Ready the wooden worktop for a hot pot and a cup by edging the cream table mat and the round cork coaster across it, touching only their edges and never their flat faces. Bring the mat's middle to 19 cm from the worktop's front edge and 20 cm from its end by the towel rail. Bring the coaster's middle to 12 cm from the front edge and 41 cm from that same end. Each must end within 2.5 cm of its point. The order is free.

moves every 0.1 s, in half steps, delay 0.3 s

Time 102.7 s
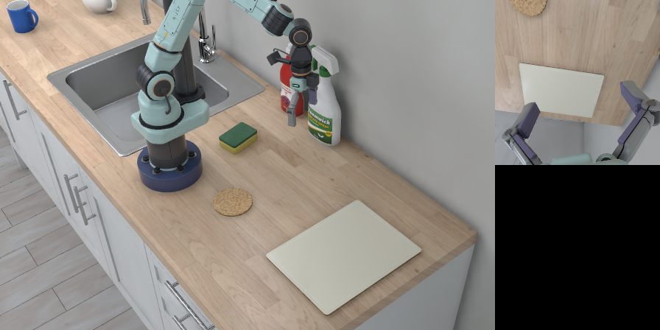C541 R521723552502599490553507584092e470652595

hold
R506506498502504499500
R514514493502510499496
R533530486506524500500
R553546477510542498495
R566558470514556497500
R571564468516566496496
R569562469518570496500
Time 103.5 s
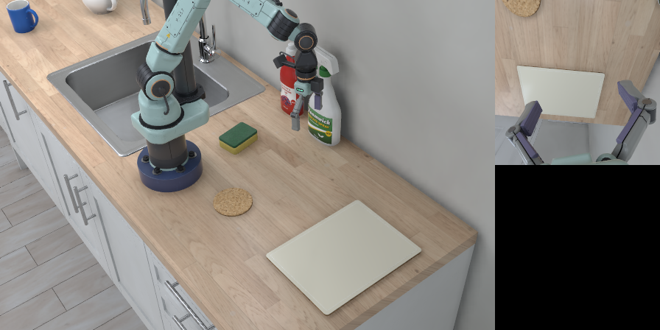C541 R523725551502600491558506581088e473653593

R566560470519572495496
R564556472519572495500
R563554473520572497497
R563554473518572498500
R562556471518570496500
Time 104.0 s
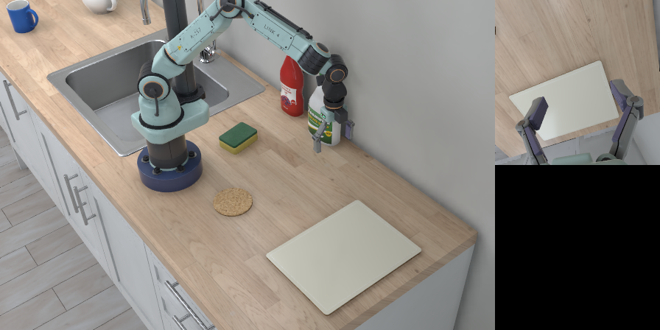C541 R538738545502600502589497546076e487663577

R564560471518570496500
R564564471518570496500
R563566473518572496500
R559568474518572496497
R553570477518572496500
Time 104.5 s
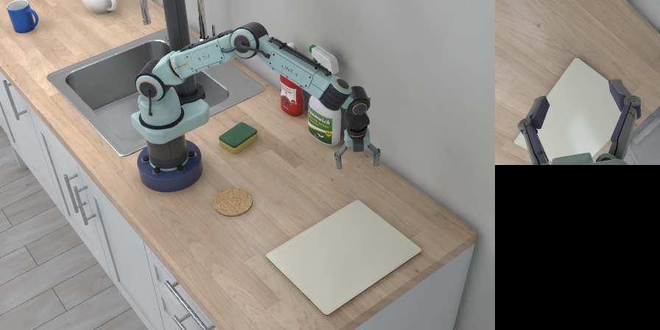C541 R551750539508599513600492494072e493677560

R548574479518572498500
R542578481518570498500
R535584485518568496500
R526578489512554498500
R516562492508532497500
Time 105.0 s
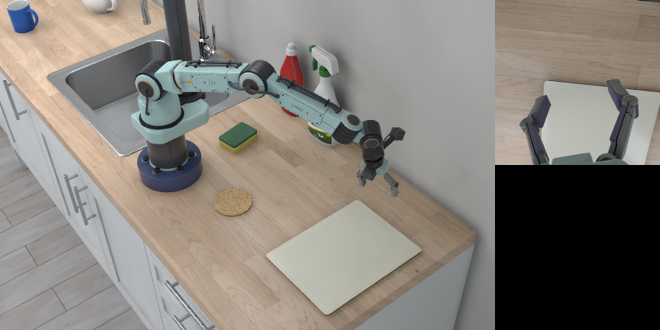C541 R563765533520596520582495443070e496695549

R509540495502514499500
R504520499
hold
hold
hold
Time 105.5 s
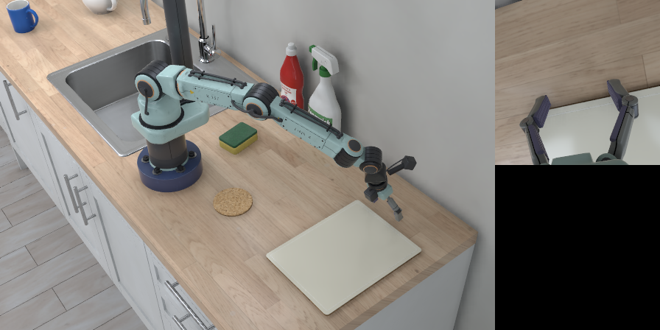C541 R569780531528594520557500418070e498708546

hold
R500502500
R500508500
R500512500
R500514500
R500514500
R500516500
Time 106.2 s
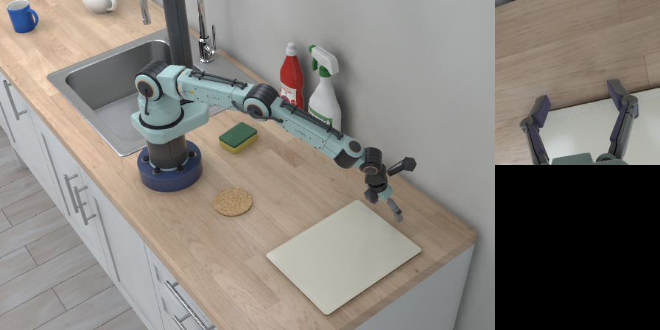C541 R569781531528594519557500418070e498709547

R500514500
R500514500
R500512500
R500500500
hold
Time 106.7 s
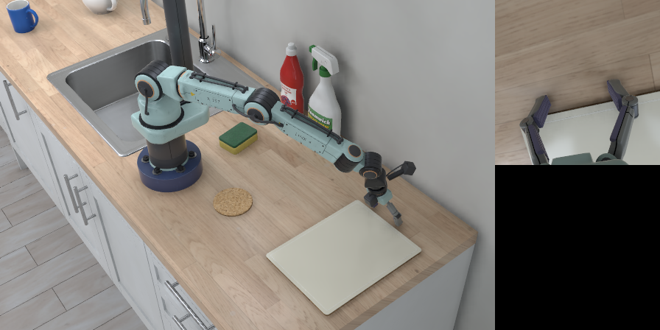C541 R569784531528594519557500418069e498712547

hold
hold
hold
hold
R494498494
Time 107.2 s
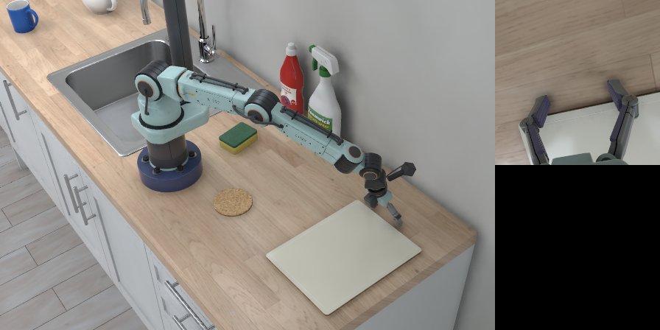C541 R569784531528594519557500418070e498712546

R485498488
R476498481
R467498478
R456500471
R447500466
R447500466
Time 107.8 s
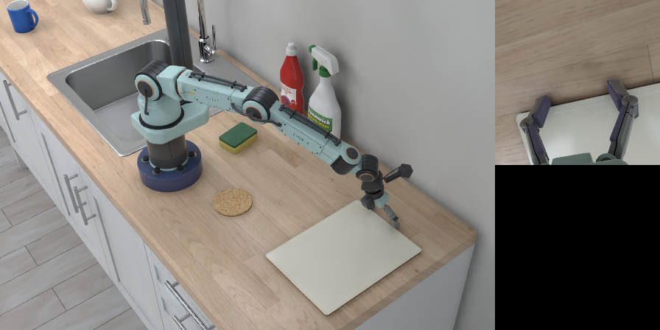C541 R566784529528594519557500418070e497710545

R453500470
R464500477
R475500484
R486500490
hold
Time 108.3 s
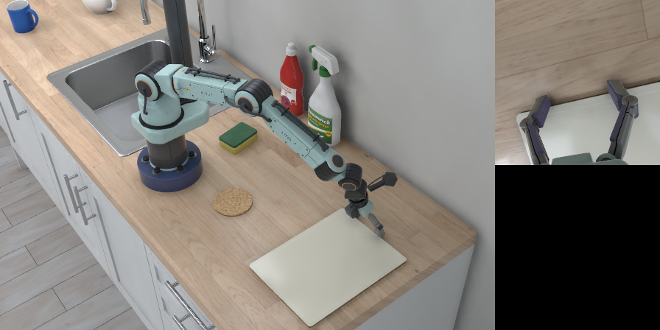C541 R556784522528594519557499418070e494702542

hold
hold
R500500500
R503490503
R508476504
R510446498
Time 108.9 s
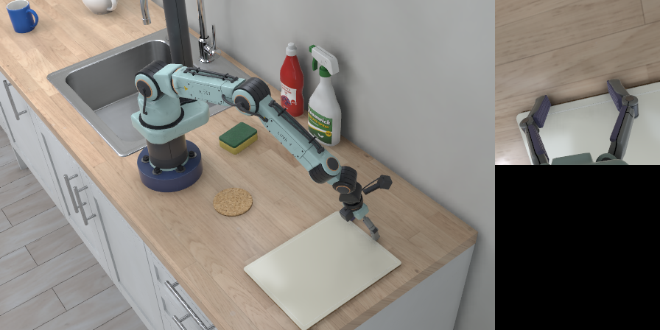C541 R554784521528594519557500418070e492700541

R512424487500502500500
R516422467501516497500
R522434449502534493500
R527458435503550490500
R531476427502560489500
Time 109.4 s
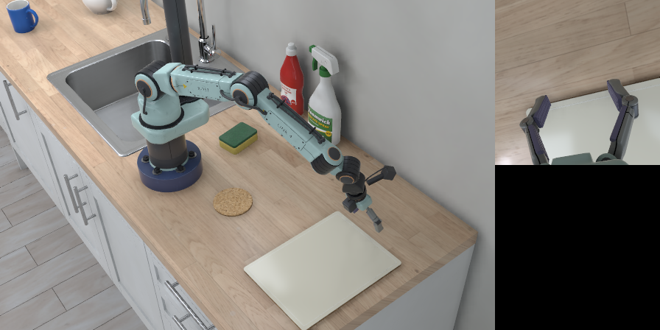C541 R555775520528594519557500417070e492696541

R532494425502564487500
R532506425502566487500
R530516430501568485500
R526528437502566487500
R520544450502558487500
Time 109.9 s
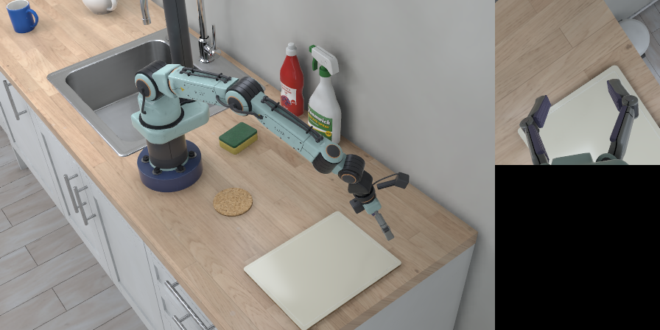C541 R562768505540591507521498402070e489697537

R517558464501546491500
R509558478500530494500
R505546490
R501528497
hold
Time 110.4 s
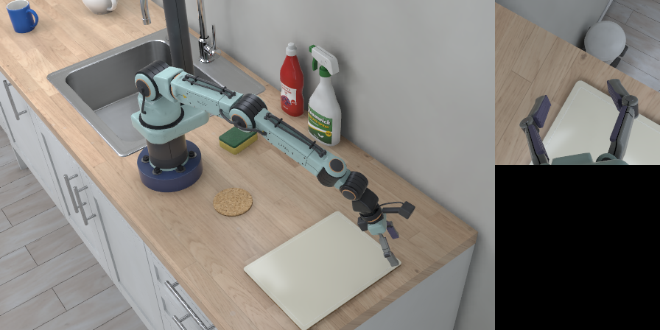C541 R566776494547588489478500403070e490708536

hold
hold
R498514501
R496524501
R490524502
R480514503
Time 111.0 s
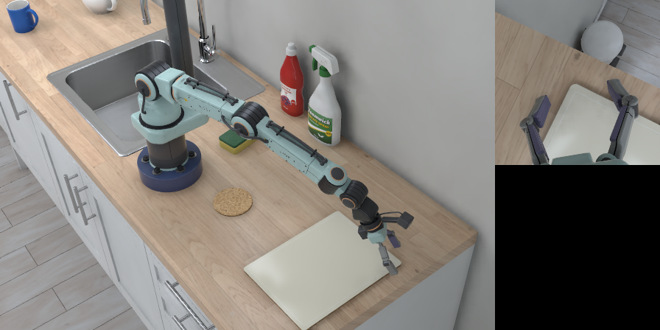C541 R567781493548587487474500403070e491713537

R467504503501500504500
R456500503503500508500
R448500502504500511500
R441500500504500511500
R437500502502500512500
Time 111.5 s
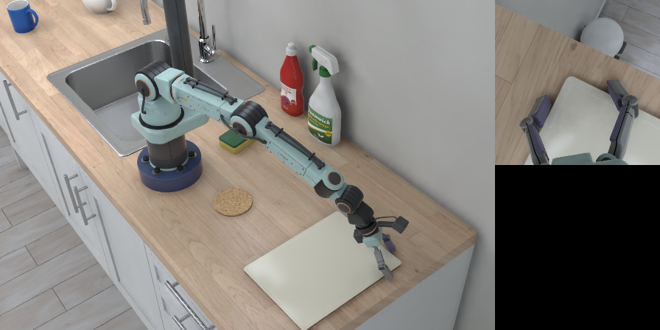C541 R564784494547587487474500403070e490711536

R435500502503500514500
R435500502503500514500
R441500502505500513500
R452502502503500509500
R467502501503500508500
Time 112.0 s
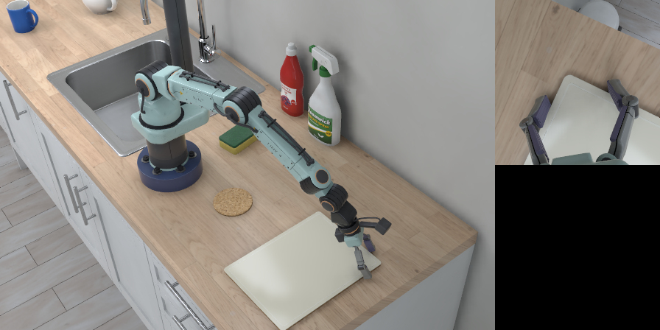C541 R552784494540591489474500403070e487700534

R480502499
R489500500
hold
hold
hold
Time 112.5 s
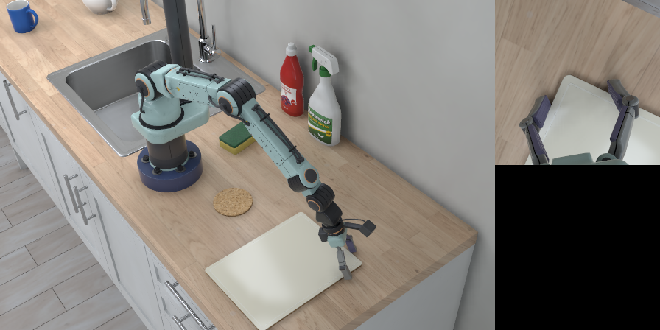C541 R542784494534594491474500403070e485695533

R506488500
R508470499
R503436508
R488414519500498500500
R463412545499490503500
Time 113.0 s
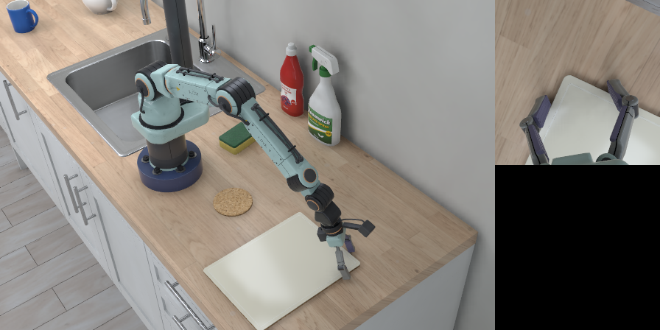C541 R542783494533594491474500403070e484695533

R439430571498480507500
R417458594500470511500
R405480609500464511500
R397496616500460513500
R397500620498458513500
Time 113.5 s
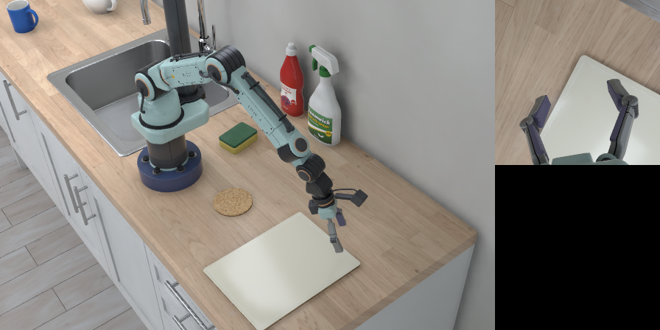C541 R535767503532594492481499402070e480679539

R394502619499456515500
R394502619499454515500
R394502619499454515500
R396504618499454515500
R402516612499456515500
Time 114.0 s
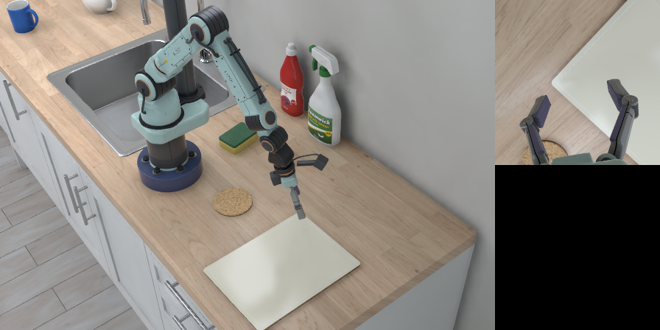C541 R514766527524597500511497401070e473662550

R413532600498458513500
R432554578498462513500
R452570556500466511500
R469568532499478509500
R483554517499488504500
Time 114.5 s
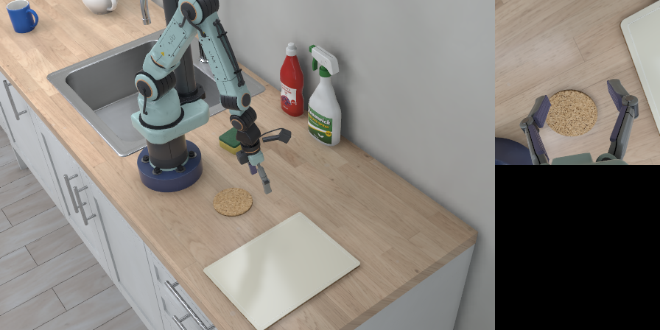C541 R493769551514599504542498409070e468654559

R492532507
hold
hold
hold
hold
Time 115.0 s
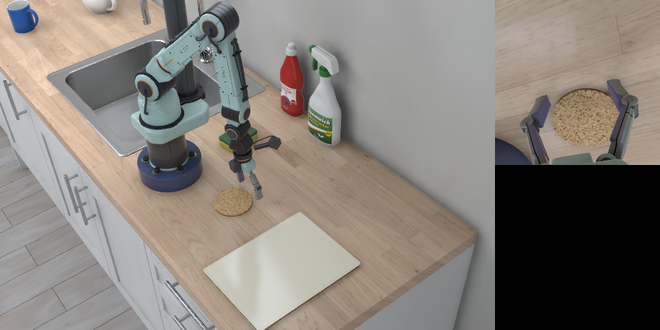C541 R487781557509599505554500416070e478663555

R497514499
R495524498
R490524495
R483512489
R475504479501500497500
R471500466504500494500
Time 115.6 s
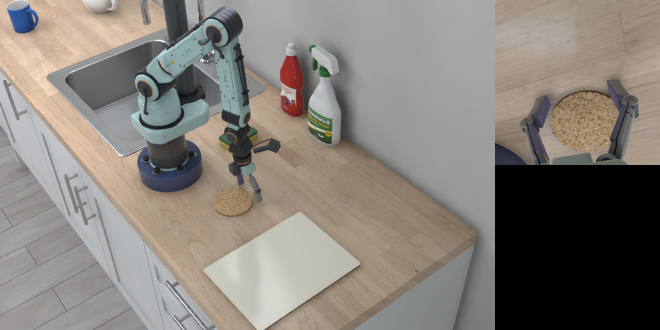C541 R487783556509599505554500416070e480665554

R461500450507500489500
R452500439507500489500
R447500430508500487500
R447498430508500487500
R449498435508500487500
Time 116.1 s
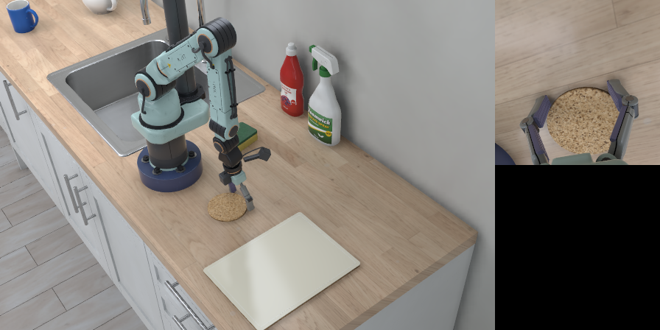C541 R481784550513599508554500416070e476667547

R454500444507500489500
R465500457505500492500
R476500468
R488500483501500497500
hold
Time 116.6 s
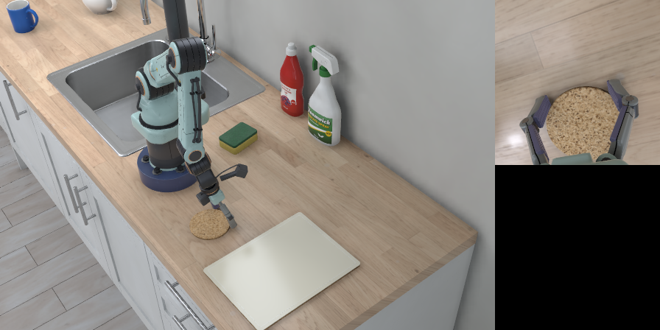C541 R471784537521597513554500416070e462668534

hold
hold
R503488503
R508472504500500500512
R511442500494500500500
R510416492485502501522
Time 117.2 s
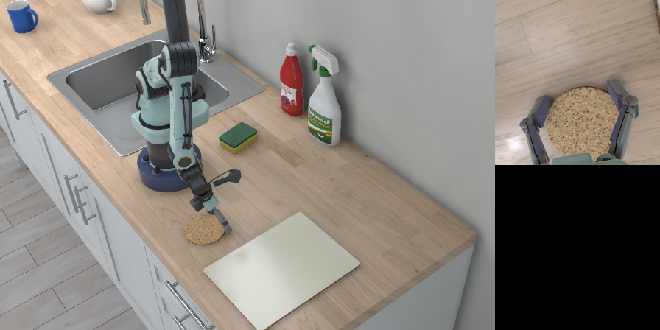C541 R468784533523596514554500416070e459669531

R510402481474506503500
R514400469464508507500
R517404464462510505500
R518408462463508505500
R514424469474506503500
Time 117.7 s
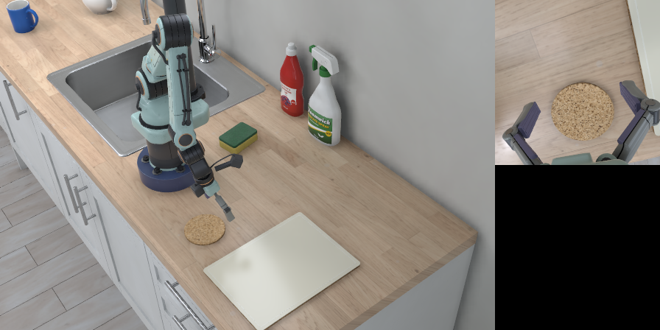C541 R470771532522597507553494415092e456657544

R511444477
R506470487494502500500
hold
hold
hold
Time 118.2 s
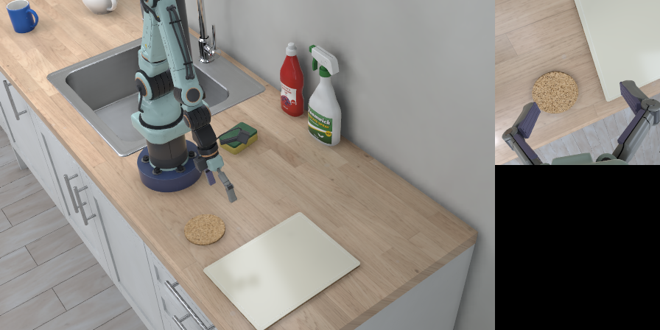C541 R473753525519597483549476416091e449646564

hold
hold
hold
hold
hold
R500498500
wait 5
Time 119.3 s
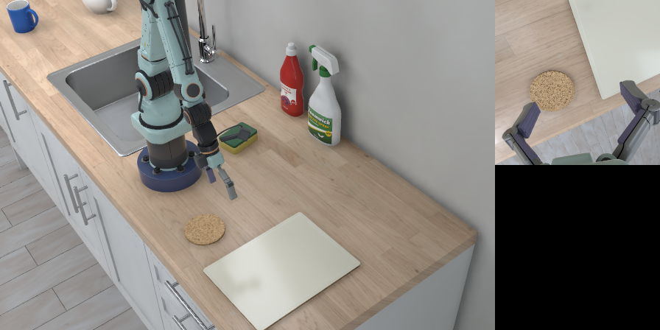C541 R473752524519597482549475416092e448645565

hold
hold
hold
hold
hold
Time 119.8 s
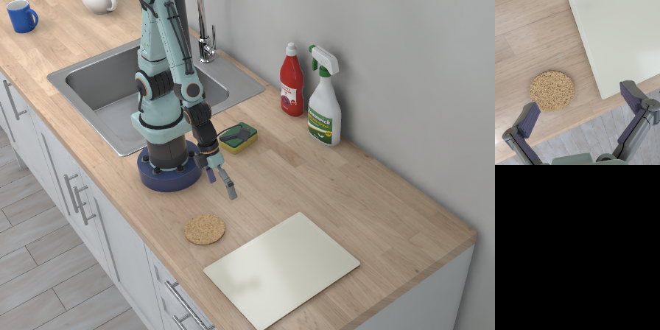C541 R473752524519597482549475416091e448645565

done
